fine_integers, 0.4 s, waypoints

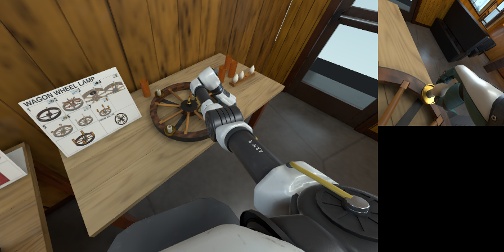R 547 -410 908, -3 -1 -100, -55 -83 3, 25, tips 12 25 124, 25 65 126, 6 65 125, -10 43 56, -22 42 51. Base. Camera 68 -29 1503, 58 -21 -78, -34 -94 0
54742,-40999,90795,29870,-9006,-429,2496,1229,2484,12404,2452,6501,12568,618,6459,12527,-972,4299,5579,-2203,4204,5109,0,0,0

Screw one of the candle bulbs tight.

54802,-41089,90805,30874,-5056,-421,3228,1243,1985,12439,2459,6962,12592,613,6911,12562,-984,4255,5591,-2143,4125,5129,1,-20,-1
